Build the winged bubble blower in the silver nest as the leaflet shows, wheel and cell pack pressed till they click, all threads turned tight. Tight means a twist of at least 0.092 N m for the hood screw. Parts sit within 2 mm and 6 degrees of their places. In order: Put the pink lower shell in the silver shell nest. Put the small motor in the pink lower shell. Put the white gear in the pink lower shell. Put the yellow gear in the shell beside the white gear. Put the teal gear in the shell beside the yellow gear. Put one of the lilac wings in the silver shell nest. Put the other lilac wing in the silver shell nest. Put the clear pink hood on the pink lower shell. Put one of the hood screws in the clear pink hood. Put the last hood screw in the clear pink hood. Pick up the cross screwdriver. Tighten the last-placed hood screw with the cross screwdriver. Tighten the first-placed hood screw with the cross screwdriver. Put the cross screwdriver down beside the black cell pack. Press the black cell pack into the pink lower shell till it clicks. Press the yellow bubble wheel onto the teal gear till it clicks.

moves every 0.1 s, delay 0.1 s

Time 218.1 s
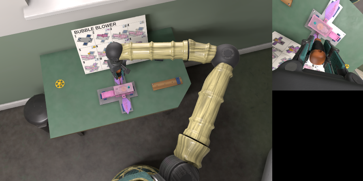C570 R472802383500600499414500449030e591731369

R500504500501521500500e502503500
R501503501500541500500e501503500
R501502502500550500500
R502502501500552500500
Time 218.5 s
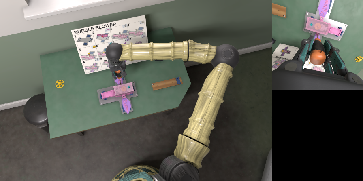C570 R472802384500600499400500496030e591731369

R502502500501552500500
R502502500501552500500
R502502501500550500500e502500499
R501502500500538500500
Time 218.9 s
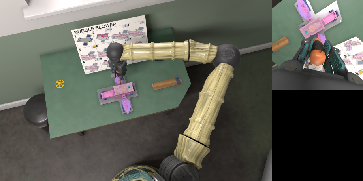C570 R473802384500600499425500566030e592730368

R501502500501526500500
R501502499501520500500
R501502500500519500500
R500502500500519500500
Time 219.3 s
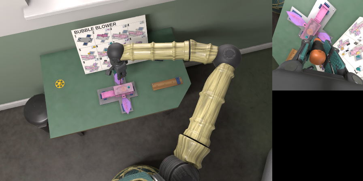C570 R474802384500600499451500587030e592729368

R500502500500519499500
R500502499501519499500
R501502499501520500500
R501502499500520500500
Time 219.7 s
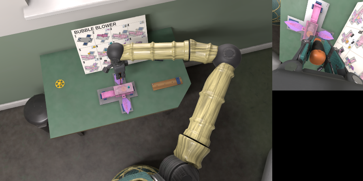C570 R474802383500600500478500598030e592729368

R501502500500519500500e499504501
R500502499500519499500
R501502499500519499500
R501502499501514500500
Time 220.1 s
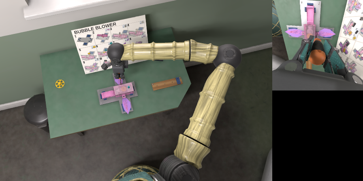C570 R474802383500600499506501600030e592729368

R500499500500493500500
hold
hold
hold
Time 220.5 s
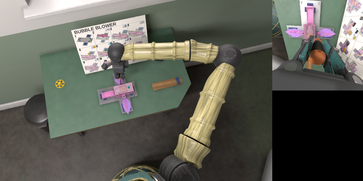C570 R474802383500600499499501600030e592729368

hold
R499501500500503500500
R499502499500506500500
R500502499500508500500
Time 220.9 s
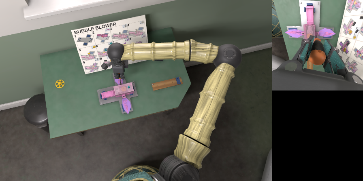C570 R474802383500600499504501600030e592729368

R500502499500508500500
R500502500500507500500
R500502499500507500500
R499500500500500500500
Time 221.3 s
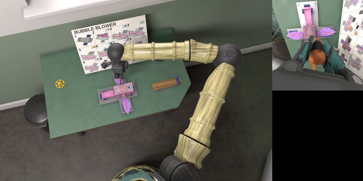C570 R474802383500600499514501599030e592728368

hold
hold
hold
hold
R500500500501496500500
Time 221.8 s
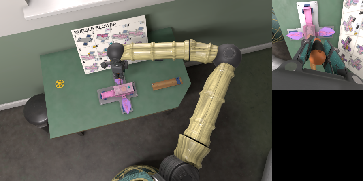C570 R474802383500600499511501599030e592728368

R500500500501493500500
R500499500500494500500
R499498500
R499496499
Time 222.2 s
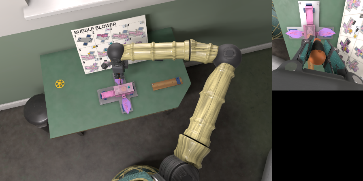C570 R474802383500600499504501600030e592728368

R500493499
R500492499
R500492499
R499495500
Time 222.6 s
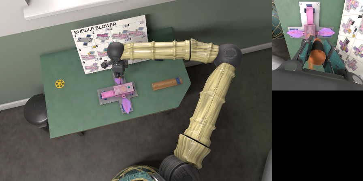C570 R474799383500600499504501600030e592727368

hold
hold
hold
R500487499
R501476495500502500500
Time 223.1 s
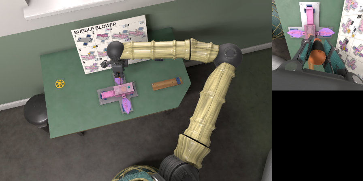C570 R474798383500600499504501600030e592727367

R504472482500507500500
R508477468501513500500
R511489458500516500500
R511504456499517500500e512506495
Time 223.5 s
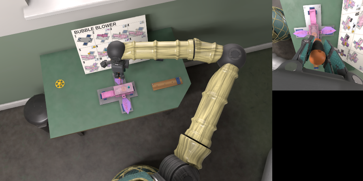C570 R477788374500600500517500599030e597724364

R507518471499512499500
R503525487
R500525496499501500500
R500520499
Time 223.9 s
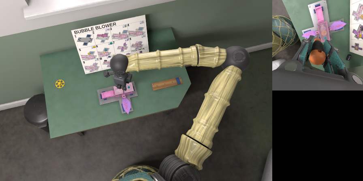C570 R479796364501600499530500595030e598727364

R500511499
hold
hold
hold
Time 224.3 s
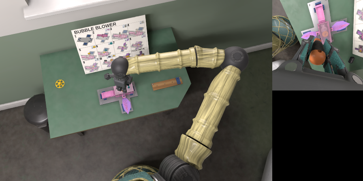C570 R479800363500600499531501595030e598728365

hold
R499501500500501500500
R499503500
R499505500
R500506499500501500500
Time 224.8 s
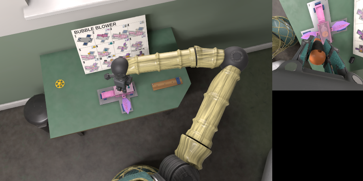C570 R479802364500600499532501595030e598729365

R500504499500507500500
R500502499500514500500
R500502499500517500500
R500501499500518500500
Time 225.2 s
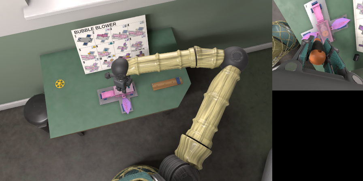C570 R479802363500600499547501588030e598728365

R500501499500518500500
R499501499500518500500
R500500500500498500500
hold
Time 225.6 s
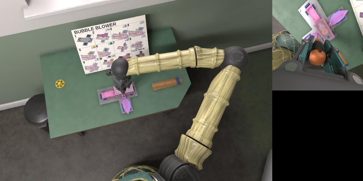C570 R479802363500600499560501580030e598728365

hold
hold
hold
R499499500
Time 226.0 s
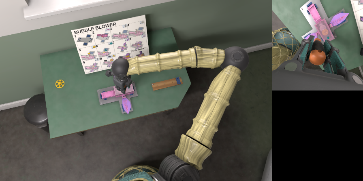C570 R479802363500600499557501582030e598728365

R499497500
R500495499
R500493499
R499492499
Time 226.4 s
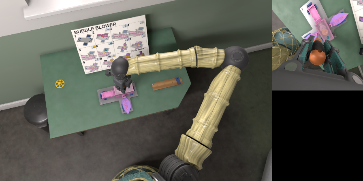C570 R479801363500600499557501582030e599727364

R499493500
R499496500
hold
hold
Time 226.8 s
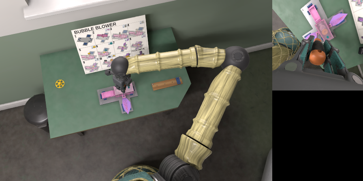C570 R479799363500600499557501582030e598727364

R502486501500499500500
R506473504499498499500
R520471513498494496500
R534478523497489493500
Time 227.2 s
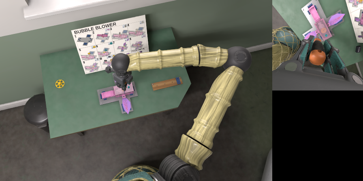C570 R483790366502600498553501585030e602726362

R546487531496485492500e525513488
R552493536496483490500e524517489
R554498537496482489500
R554499537497482488500
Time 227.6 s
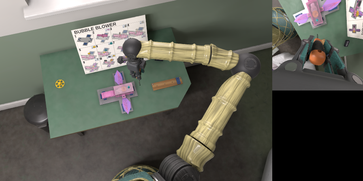C570 R504786381515599494531502595030e613732357

R554501537498482488500
R554504537499482488500
R554506537500483488500
R554509537501483488500
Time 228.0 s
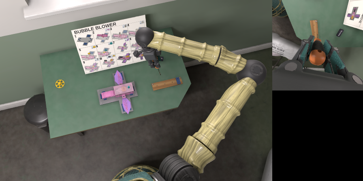C570 R528788397531595497506501600030e620738352

R550512535501483489500
R544516531501485490500
R533522523501489492500
R520528514502493495500
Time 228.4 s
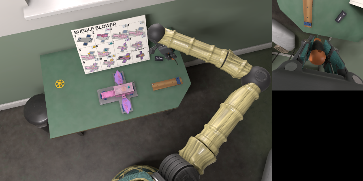C570 R546795410543590505485501599030e626744348

R509531506
R503531501501498499500
R500527499
R499522499
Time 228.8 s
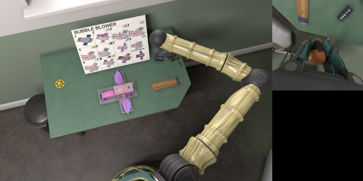C570 R549808412545589508482501598030e627747347

R499512499
hold
R500500499
hold
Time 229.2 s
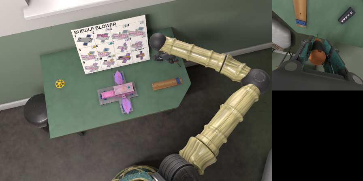C570 R549812412545589508482500598030e627747347

R498501499500500500508
R494507498499500503500
R490515497499500506500
R485518497498500509500
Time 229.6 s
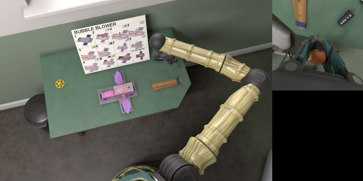C570 R546814411541591507482500598031e626747348

R483522497498500512500
R483520497498500513500
R483518496498500512500
R483519496498500511500
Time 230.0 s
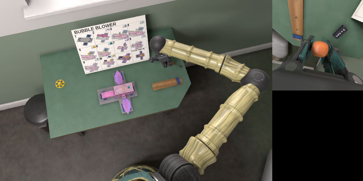C570 R539823410526596504482501598031e627748348

R484520496498500511500
R486521497499500510500
R489522497499500509500
R492522498499500508500
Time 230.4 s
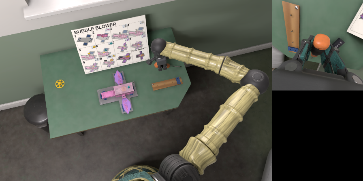C570 R533833409513599502481501598031e627749348

R493521499499500508500
R495518499499500507500
R496514498499500505500
R497511498499500504500
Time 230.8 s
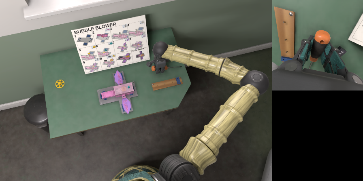C570 R531841409503600500481501598031e627751347

R497510499500500504500
R499506499
hold
hold
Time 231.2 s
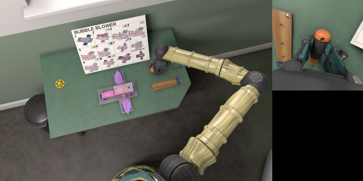C570 R530844408500600500481500598031e628752347

hold
R499500500
R499502500
R499504499
R500505499
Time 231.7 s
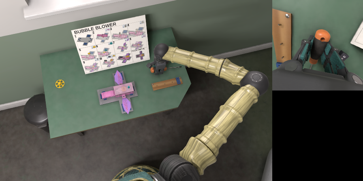C570 R530844408500600500481500598031e627751347

R500499500
hold
hold
hold
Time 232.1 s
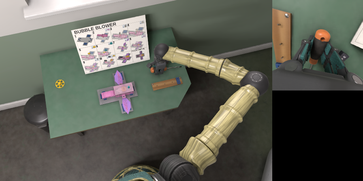C570 R530844409500600500481500598031e628752347

hold
hold
R500499499500500500521
hold
hold
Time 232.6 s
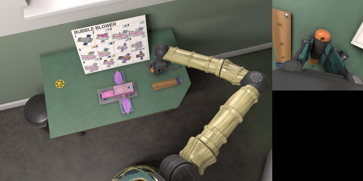C570 R530844408500600500481500598047e628752347

hold
hold
hold
R499489499
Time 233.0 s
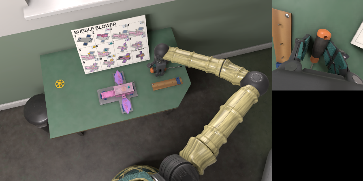C570 R530844408500600500481500598052e628752347

R499477500500501501500
R500471505499503505500
R500471510498505511486
R500478516497508518500
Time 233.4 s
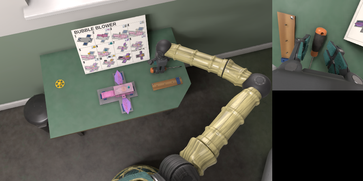C570 R530833411491600499486500599048e632753343

R500486522497510524500
R501491524498511526500
R501493524500512526500
R500495522501512525500
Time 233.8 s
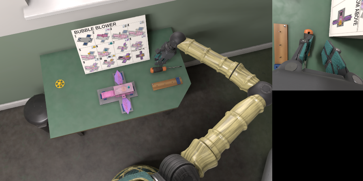C570 R531829421456590500501501600038e638760335

R500498520502510524500
R500502515502508518500
R500506510502506512500
hold
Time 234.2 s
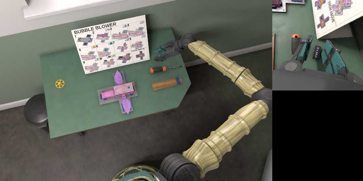C570 R531830428434575508513501599038e642764330

hold
R497498497
hold
hold
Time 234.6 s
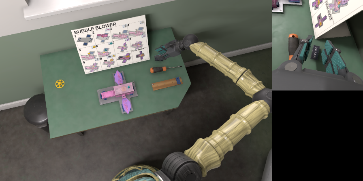C570 R532830429433574509514501599038e642764330

hold
R497499497
R496499496
R496499496
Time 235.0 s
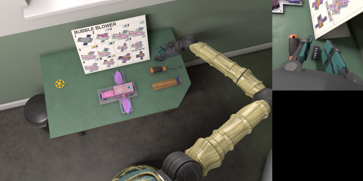C570 R531830428434574509514501599038e642764330

hold
hold
hold
R501509503500499501500
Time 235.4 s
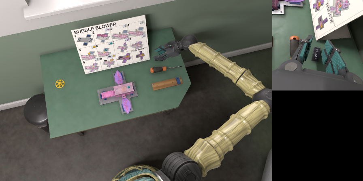C570 R530829427434574509514501599038e642764330

R503517505500497501500
R503521505
R502520502499499500500
R502516501
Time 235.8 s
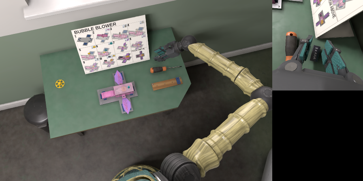C570 R531837429433574507511501599038e640762333

R501511500
R501507499
hold
hold
